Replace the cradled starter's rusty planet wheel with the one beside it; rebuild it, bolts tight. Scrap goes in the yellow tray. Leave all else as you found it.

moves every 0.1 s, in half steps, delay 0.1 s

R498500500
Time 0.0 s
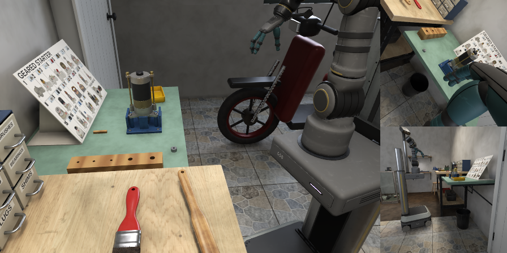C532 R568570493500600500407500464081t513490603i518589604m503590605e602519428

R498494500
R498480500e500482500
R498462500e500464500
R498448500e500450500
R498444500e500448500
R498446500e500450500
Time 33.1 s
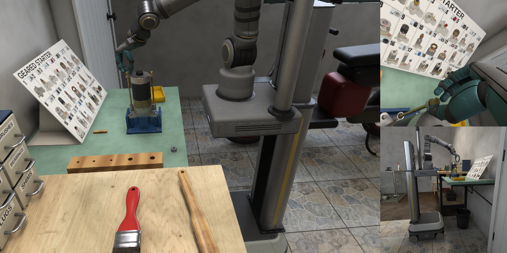C532 R444583476500600500423500564014t512526605i520552605m505552606e540510460

R498504500500638500500
R500504500500638500500
R500502502498638500500
R500502502498638500500e380570506
R500500504498630500500
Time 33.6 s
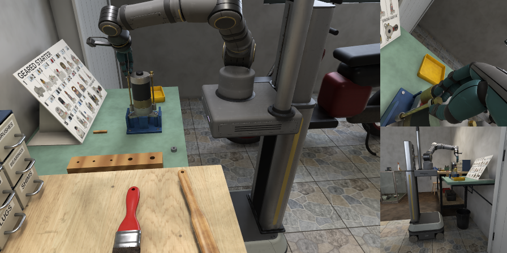C532 R444584475499600500522500598014t512526605i520552605m505552606e519530440

R502500504498616498500
R502500502498604498500e425524549
R500498500498578500500e451496552
R500498502500544500500m501501500
R500498502500516502500
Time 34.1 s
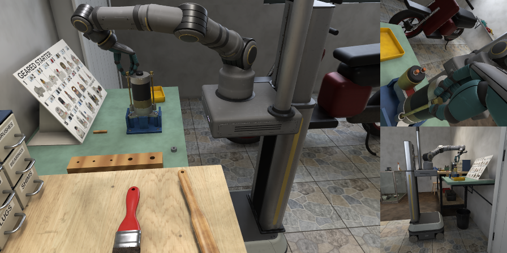C532 R444585476501600500589499545013t512526605i520552605m505552605e499539449

Rm501502500
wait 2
Rm500501501
Rm499501501
R500498502
R500498502
hold
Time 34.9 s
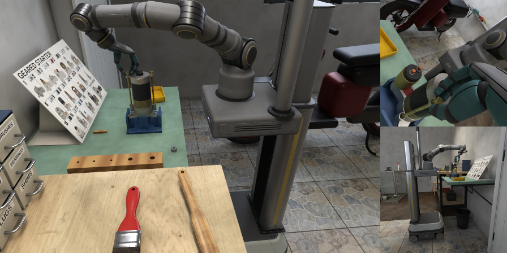C532 R444585476500600500592500538014t512526605i520552605m505553606e498538451

hold
Rt500505500i500496500m500494500
hold
Rt500505500i500496500m500494499
Rt500502500i500495500m500494499
Rt500500499m500499499
Ri500495500
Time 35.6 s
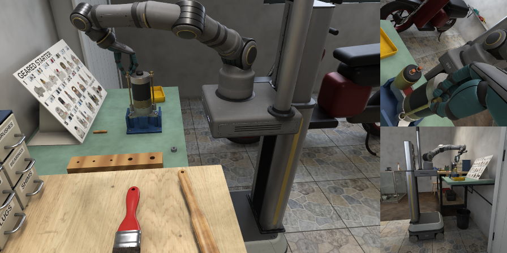C532 R444584476500600500592500539006t513529605i520548605m505548606e498537451

Rt500505499i500499500m500498499
Rt501511497i499497499m500494498
Rt501514496i498496498m500493497
hold
R500500502500474500500m499493497
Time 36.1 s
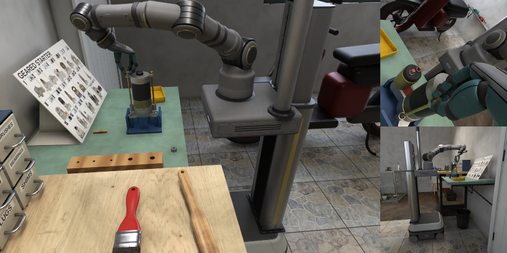C532 R444584476500600500592500539003t513531604i520546605m506547605e498537451

R500500502500428500500e545472477
R500500502500388500500t501514495i499495497
R500500502500368500500t501512496i499495498m500495498
R500498502500362500500t500514495m500495498e612430488
R500498502500360500500t500515495i499494498m500494498
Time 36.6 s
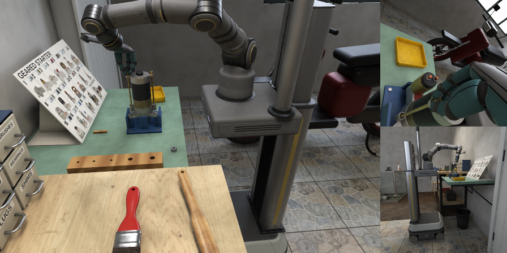C532 R444584476500600500547501588003t513531605i520546605m505546605e510531446

R500498502500360500500t500517494i499493497m500493497e611414548
R500498504502362500500
R500496504502366500500
R500498502500370500500
R500500502498376500500e553454609
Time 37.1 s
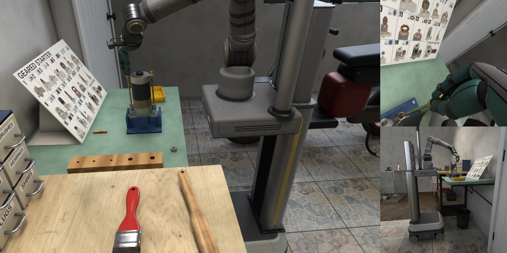C532 R445584476500600500444500583002t513531605i520545605m505546606e534513457

R498500502498386500500e539474579
R498500502500396502500
R498498502500404502500
R498498502500410500500
R498500504502414500500
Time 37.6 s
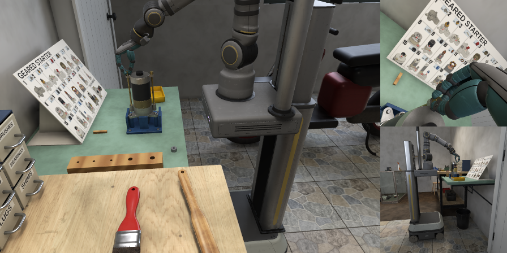C532 R445584476500600499401500511001t513532605i520545605m505546605e542506477

R498500502502414500500
R498500502500406500500
R496500502500396500500
R496500502500382500500
R498500500500372502500
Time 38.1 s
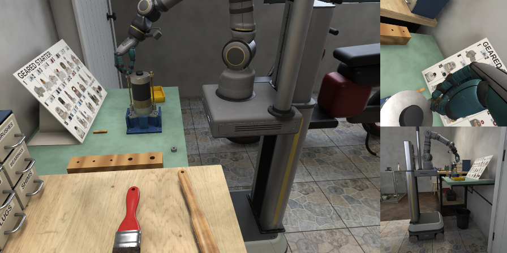C532 R445584476501600500419501441001t513532605i520545605m505546605e536505486

R498498500498364500500
R498498500498362500500e395540552
R498498500500360500500
R498498500500360500500
R498498500500360500500
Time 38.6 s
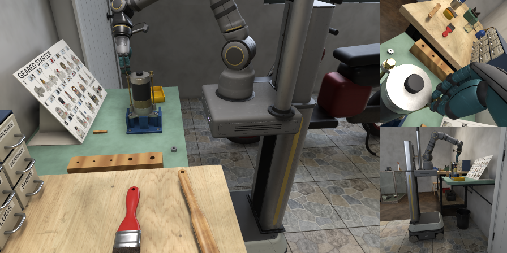C532 R444584476500600500512500401001t513531605i520545605m505546605e515512496

R498498500500364500500t500515494i498495498m500494497
R500498500500398500500t500507498i499498499m500497499
R500498500502444498500t500499500i500501500m500501500
Rt500499500
R500498502502496500500t500498500i500501500m500503500
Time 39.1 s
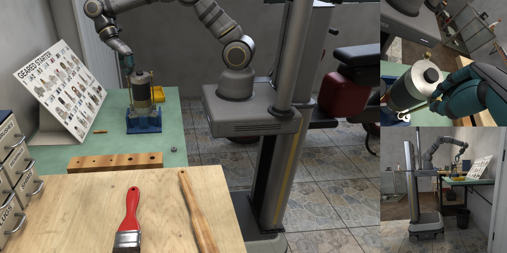C532 R444584476500600499579499439004t513530605i520546605m505546605e498523497

Rt499498500i500502500m500503500
Rt499497499i500504499m500505500
Rt499497499i500506500m500505500
hold
Rt500499500i500502501
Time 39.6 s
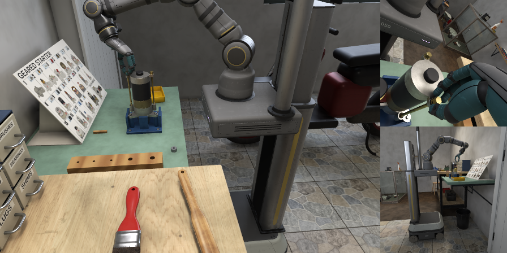C532 R444584476500600500579500439012t513526604i520551604m505551605e498523497

R500500502500502500500
R500500500500534500500
R500500500500582500500
R500498502500620500500
R500498502500634500500
R500498502500638500500
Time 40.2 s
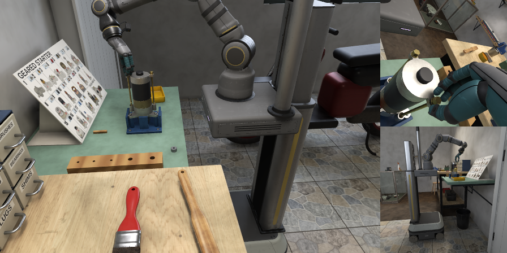C532 R444584476500600500549500413014t513526604i520552605m505553605e505518499

R500500502500638500500
R500500502500638502500
R500500502500636502500
R500500502500630500500
R500500502500620500500
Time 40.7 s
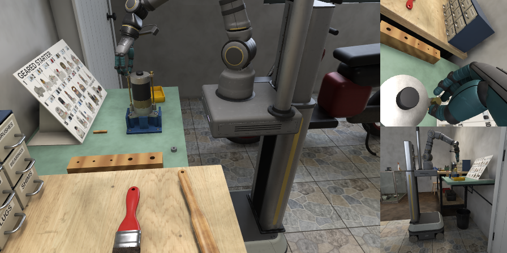C532 R444584476500600500445501417014t513526604i520552605m505553605e528507491

R500498502500610502500
R498498500500600502500e549498460
R498498500500592502500
R496500500500590502500
R496498500498592502500e508510434
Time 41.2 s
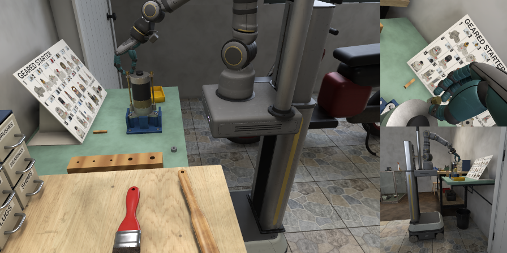C532 R445584476501600500401501488014t513526604i520552605m505553605e541505481

R498498500498598500500
R498498500500606500500e487528394
R498500500500620500500
R498504502500630500500
R498506502500636500500
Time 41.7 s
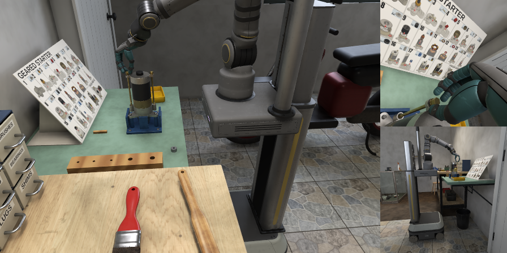C532 R444583476500600500422500563014t513526604i520552605m505553605e540510461

R498506502500638500500
R500504500500638500500
R500502500498638500500
R500502502498638500500
R500500504498632498500e386560526
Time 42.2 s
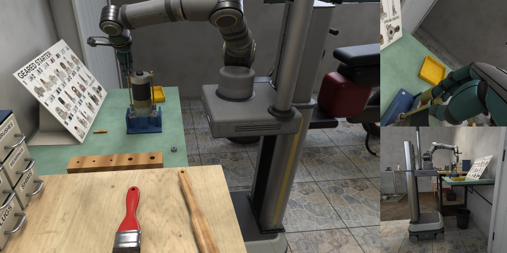C532 R444584476499600500519500598014t513526604i520552605m505553605e520529441

R500498504498618498500
R502498504498604500500e424526547
R502498502500582500500e451498552
R502496502500548500500
R500496502m501500501
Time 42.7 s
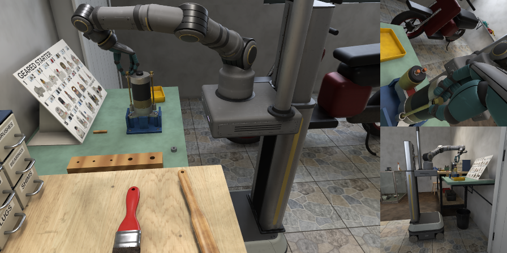C532 R444585476500600500589500546014t513526604i520552605m505552605e499538449

hold
hold
hold
Rt500505500i500495500m500494500
hold
Rt500505500i499495500m499494499
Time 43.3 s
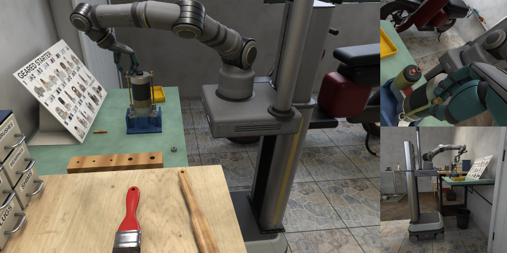C532 R444584476500600500592500538013t513526604i521551605m506552606e498537451

Ri499494500m499499499
Rt500500499i500495500
Rt500502499i500498499m500498499
Rt501507498i499498499m500495499
Rt501512497i499498498m500494498
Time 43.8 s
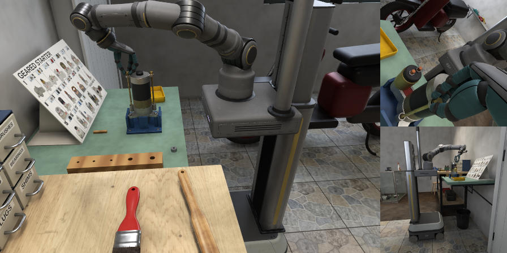C532 R444584476500600500592500539006t513529604i521545606m505549605e498537451

R498500500500480500500
R500500502500434500500t501510497i499497498m500494497e539476479
R500500502500392500500i499496499
R500498502500370500500t500509497
R500498502500366500500t499510497e607432485
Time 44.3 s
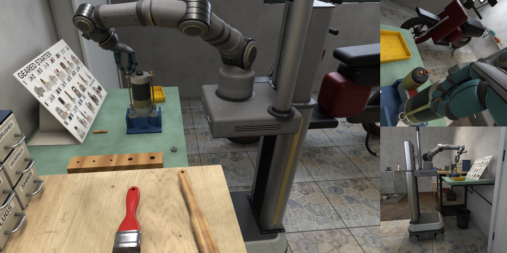C532 R444584476500600500574500567003t514531604i520546605m506547605e504534448

R500498502500366500500t499512496i499495498
R500498502500364500500t499514495m499493497
R500498502500364500500e602418571
R500498502500368500500
R500498502500374502500
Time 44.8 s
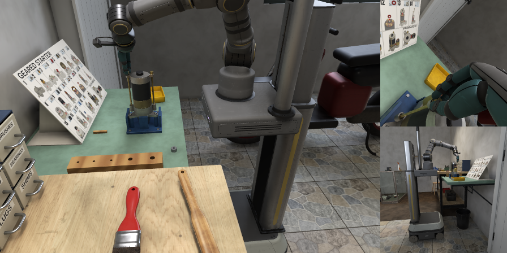C532 R444584476500600500477500597002t514531605i520545605m505547605e529517451

R500500502500380500500e554450615
R500502502498386500500e542470586
R500500502500390500500
R498498504500398502500
R498498504500408502500
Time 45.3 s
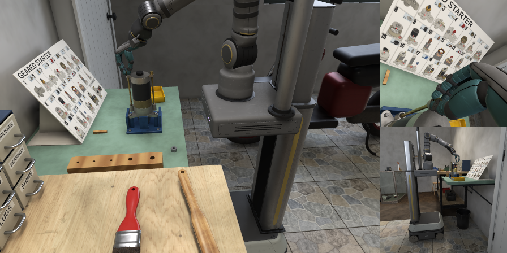C532 R445584475501600500407501537002t514531604i520545605m505547605e541506473

R497498506500414500500t497512495m500494498
R498498504500414500500
R498498504500406500500
R498498504498400500500
R496498503498388500500
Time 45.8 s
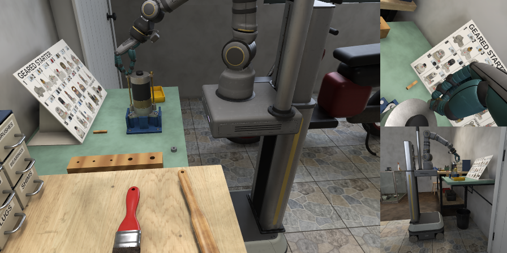C532 R445584476501600501406501466002t514531604i520545605m505547605e539505484

R496496502498376500500
R496496502498368500500
R496496502498364500500e397536554
R496496502498364500500
R496496503498368500500t496513495m500495498
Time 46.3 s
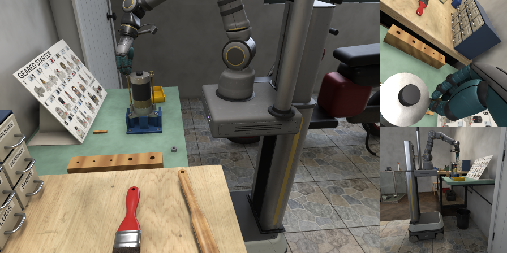C532 R445584476500600501474501403002t514531604i520544605m505546605e521509493

R496494503498404500500
R496492502498450500500
R498492500500484500500
hold
hold
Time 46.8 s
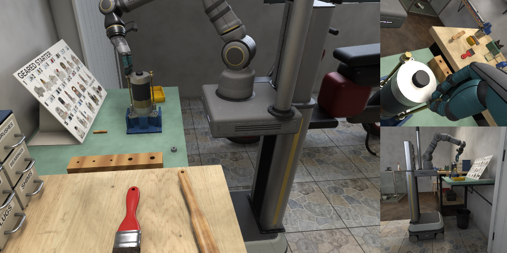C532 R445584476500600500538500408002t513531604i520544605m505547606e507517499

R496492500
R496490500
hold
hold
hold
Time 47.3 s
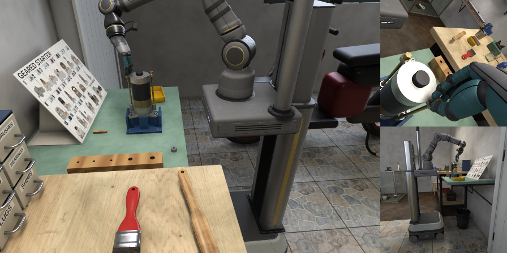C532 R445584476500600500539500408002t513531604i520544605m505547606e507517499

Rt498510497i499498499m500495498
Rt499503499i500499500m500498499
Rt500499500i500501500m500501500
Rt500499500i500501500m500501500
Rt500499500i500502500m500502500
R498494502t500498500i500502500m500503500
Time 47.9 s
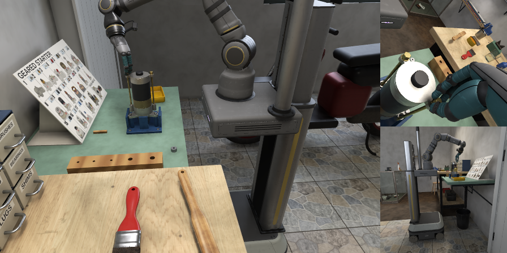C532 R444584476500600500538500408006t513529605i520545605m506549606e507517498

Rt500497500i500504500m500504500
hold
hold
Rt500500499i500502500
R500498502500508500500i500502500
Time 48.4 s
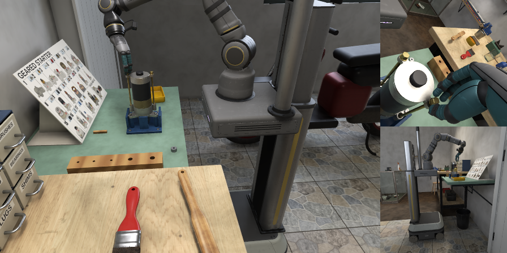C532 R444583476500600500538500408013t513526605i520550605m506553606e507516499

R500500500500546500500t500501500
R500500500500590500500t500500501i500502500m500500499
R502502500500620500500
R502502502500630500500
R500502502500632500500
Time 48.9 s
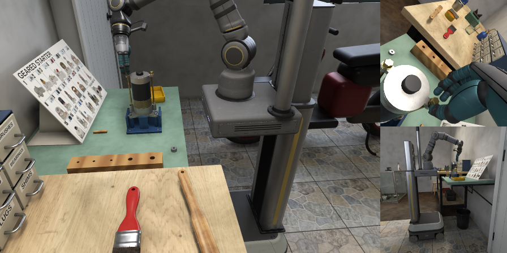C532 R444583476500600500494500400014t513526605i520552605m506553605e516511496

R500502502500632500500
R500502502500624502500
R500502502500616502500
R498502502500606502500
R496500500500598502500e538502456
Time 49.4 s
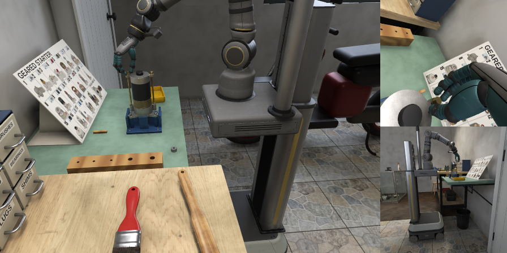C532 R445584476501600500412501452014t513526605i520553605m506553605e537505486

R496500500500592502500
R498502500500570502500
R498502500498540502500
R498500500
hold
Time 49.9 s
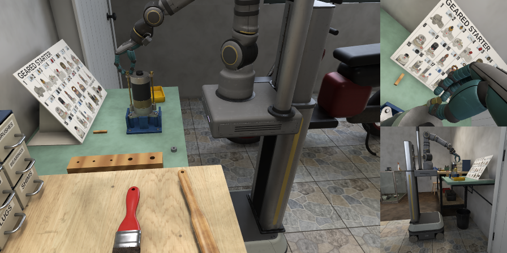C532 R444584476500600500401499512014t513526605i520553605m506553605e542506477

hold
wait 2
Rt500505499i500498500m500497500
Rt500507499i500496500m500496500
Rm500496500
Rt501500500i500496500m500495500
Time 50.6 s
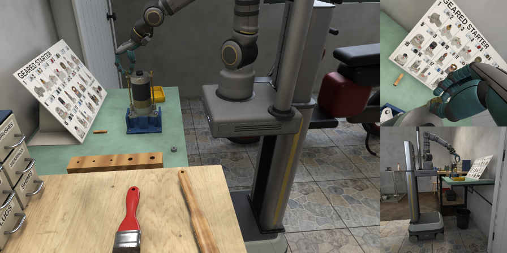C532 R444584476500600500401500513008t512529605i520550605m506550605e542506477

Rt500499500i500496500m500495500
Ri500496500m499500500
R498500502500500498500i499495500m500501500
Rt500502499i499498500m500499499
Rt501507498i499498499m500496499
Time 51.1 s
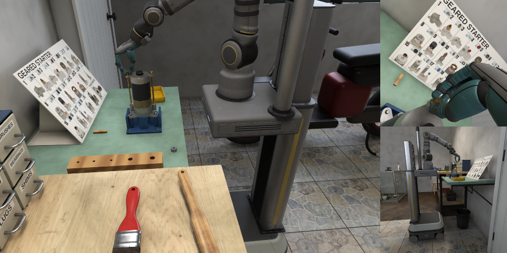C532 R444584476500600500401500513006t512528605i520546606m505548605e542506477

Rt501510497m500495498
Ri499497498
R500498502t501510497i499496498m500496498
R498496502500492500500
R498496502500466500500
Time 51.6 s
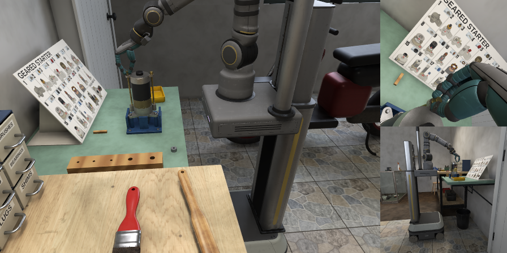C532 R444584476500600500401500513003t513530604i520546605m506546605e542506477

R498498502500438500500
R500502502500418498500
R498502502500404500500
R498500502500394502500t501511496m499495498
R498498500500384502500t501512496i498495498
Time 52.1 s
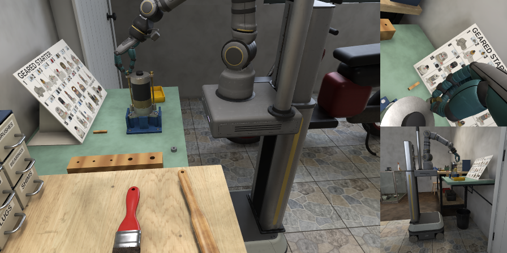C532 R445584476501600500409501460003t513530604i520546605m506546605e539505484

R498498500500376502500t501513496i498494498m499494498
R498498500500370500500
R496500500498366500500t499513495m500496498
R496500500500366500500t497513495i499493497
R498500500500368500500
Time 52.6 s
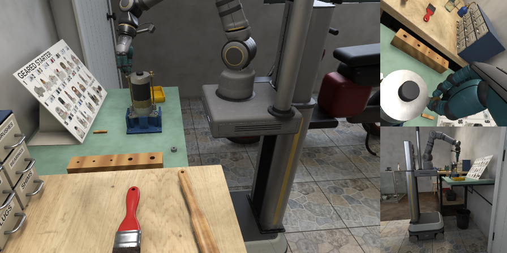C532 R444584476500600500484500401002t515530604i520548606m505542604e521509494

R498498500500400500500i498491496m500501500
R498496500500446500500
hold
R498496498502496500500t496512496i498491497m500500501
hold
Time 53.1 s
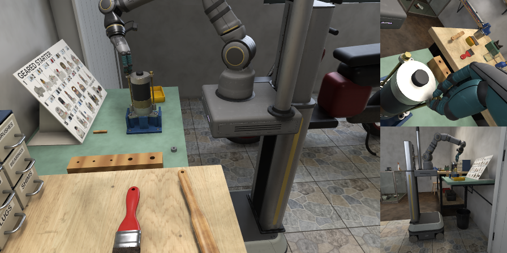C532 R444584476500600499538499407000t515532604i520548605m505542603e507517499

hold
Rt495512496
hold
Rt496509497i499493498
Rt499503499i500498499
Rt500499500i500501500
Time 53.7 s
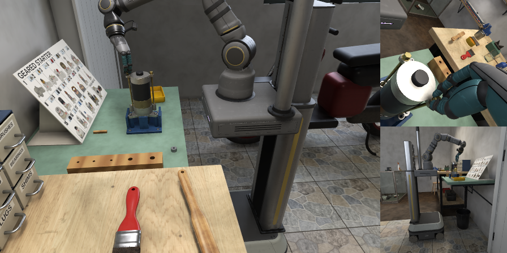C532 R444583476501600500538499408000t515532605i520548606m505541604e507517499

Rt500499500m500502500
Rt500498500i499502500m500503500
R500500500t499498499i499502500m500504500
Rt499496499i500505499m500507500
Rt498496499m500508501
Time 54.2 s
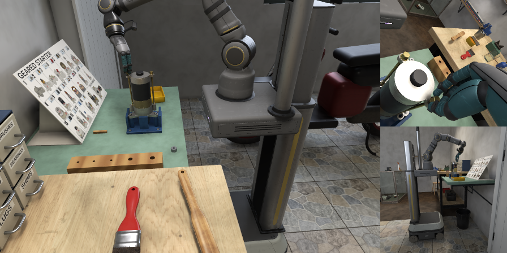C532 R444583476500600500538500408006t516528605i519550606m505544604e507517498

Rt498497500i501502500
Rt498499500m501504501
R500498502500506500500
R500494502500534500500t499501500m501501500
R500488502500566500500m500501500
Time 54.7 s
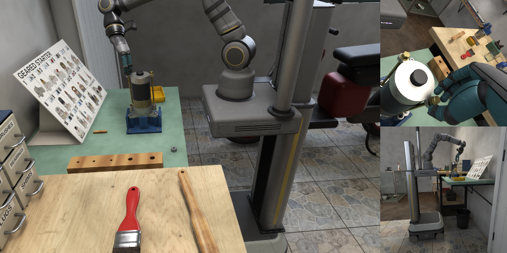C532 R444583476500600500537500407015t513525604i520554606m505552605e507517498

R502482500500586500500
R502482500500594500500
R500486500500594500500
R500490500500590500500
R500494502500560502500
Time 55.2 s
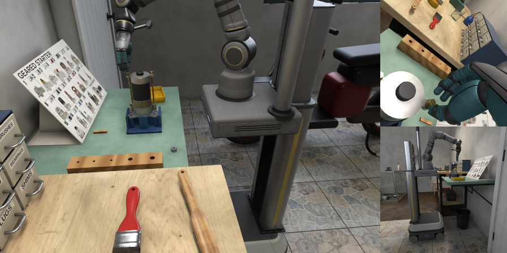C532 R444580476500600500476500403015t513525604i520553606m505553605e521509494

R500496502500530502500
hold
hold
hold
hold
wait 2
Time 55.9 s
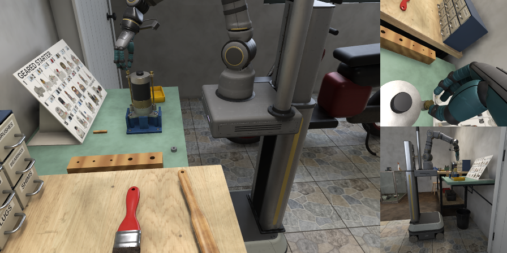C532 R444579476500600500450500413015t513525604i520553606m505553605e528507491

R498500498
hold
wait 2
R500500502 B499500500
B490500500
B475500500
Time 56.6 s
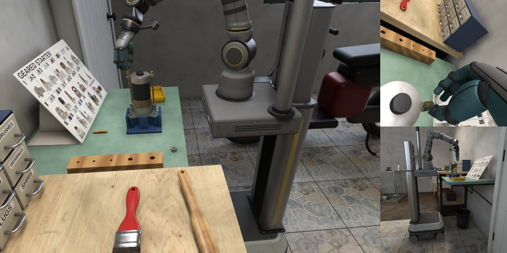C532 R444580476500600500451500413015t513525604i520553606m505553605e528507491

B462500500
B456500500
B460500500
B472501500
hold
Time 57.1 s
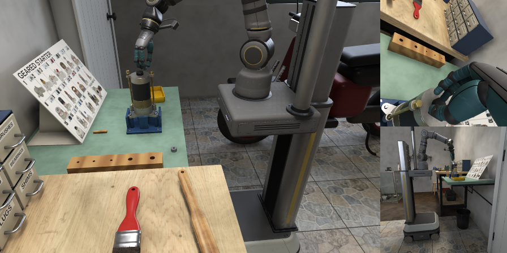C532 R463579478499600500451500413015t513525604i520553606m505553605e546507493

hold
hold
hold
hold
hold
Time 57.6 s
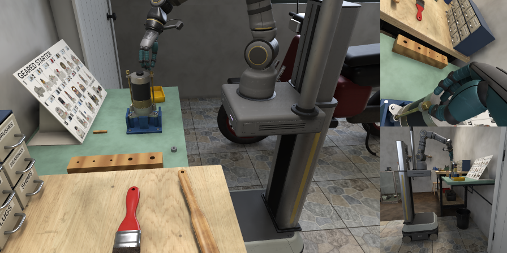C532 R465580478500600500451500413015t513525604i520553606m505553605e549507493

hold
R498500500500546500500
R500502500500590500500
R502502500500614500500
R502502502500612500500
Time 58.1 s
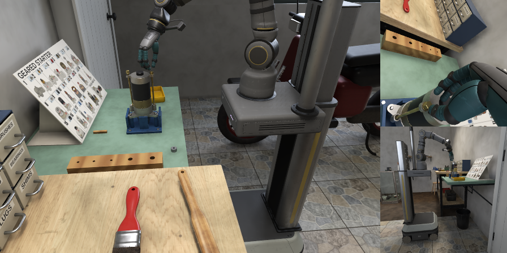C532 R465580478500600500431500428015t513525604i520553606m505553605e554506490

R498500502500606500500
R498500502500600502500e536502454
R498500500500596502500
R498502500500598502500
R498502500500606500500
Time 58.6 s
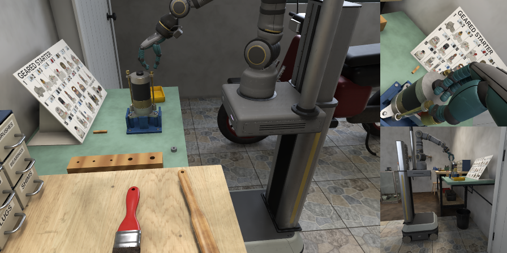C532 R466580478500600500400500502015t513525604i520553606m505553605e565505480

R498500500500614500500e477526405
R498500502500624502500
R498506502500630502500
R498510500500632500500
R498510500498630500500
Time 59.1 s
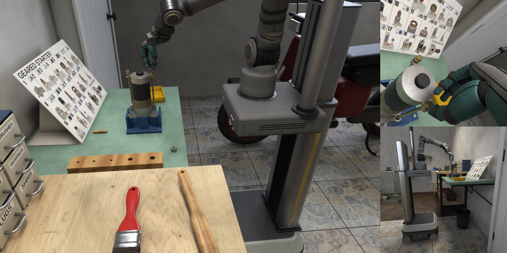C532 R465580478499600500441499580015t513525604i520553606m505553605e559512458

R500508502498630500500
R500504502498630500500
R500504504498630498500
R500504502498630498500e387562520
R502502504498630500500
